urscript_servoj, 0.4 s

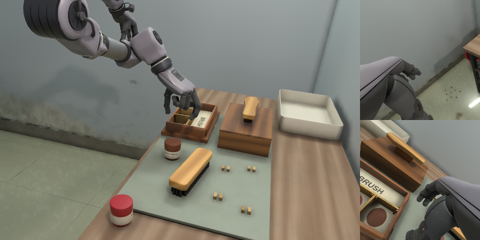R joints -17 0 87 -39 -72 100, 284 -376 110, 0 0 -100, 6 -100 0, 62, tips 15 8 125, 24 85 125, 5 85 125, -11 40 66, -27 38 59. L joints 29 -17 56 158 50 -168, 623 -12 218, 0 0 -100, -100 0 0, 96, tips 15 12 123, 26 -105 124, 5 -106 125, -16 -106 122, -40 -102 103. Torso joints 739. Base. Camera -520 -649 479, 86 29 -42, 35 -93 7
servoj([-0.2906, 0.0027, 1.5113, -0.6781, -1.2602, 1.7431]) # right
rq_move(90) # right
set_thumb([0.015, 0.008, 0.125]) # right
set_index([0.024, 0.085, 0.125]) # right
set_middle([0.005, 0.085, 0.125]) # right
set_ring([-0.011, 0.040, 0.066]) # right
set_little([-0.027, 0.038, 0.059]) # right
servoj([0.5135, -0.2963, 0.9755, 2.7559, 0.8760, -2.9271]) # left
rq_move(0) # left
set_thumb([0.015, 0.012, 0.123]) # left
set_index([0.026, -0.105, 0.124]) # left
set_middle([0.005, -0.106, 0.125]) # left
set_ring([-0.016, -0.106, 0.122]) # left
set_little([-0.040, -0.102, 0.103]) # left
set_torso([0.739])
set_base([0.000, 0.000, 0.0000])

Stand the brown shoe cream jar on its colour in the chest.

servoj([-0.4362, 0.0303, 1.5535, -0.6348, -1.2925, 1.9634]) # right
servoj([0.5131, -0.2966, 0.9761, 2.7546, 0.8752, -2.9267]) # left
